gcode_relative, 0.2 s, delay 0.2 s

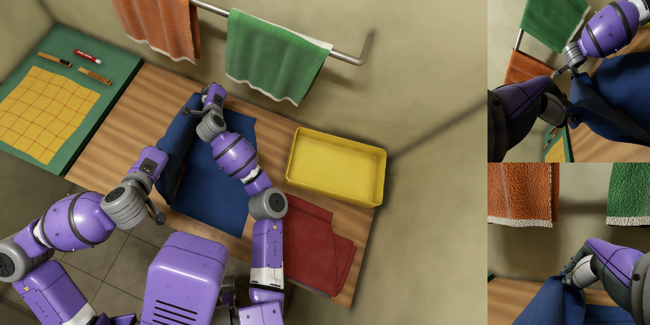R 832 -131 171, 58 29 -76, 72 -63 31, 0, tips 14 38 125, 22 51 126, 2 49 125, -13 47 121. L 549 36 280, 37 26 -89, -79 59 -16, 0, tips 16 -36 125, 22 -51 126, 7 -52 126, -12 -47 122. Base. Camera 278 -135 987, 32 -10 -94, -16 -99 5

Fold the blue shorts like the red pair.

T2 G91 G1 X0.0 Y0.0 Z0.0 A0.0 B0.0 C0.0 S0.0
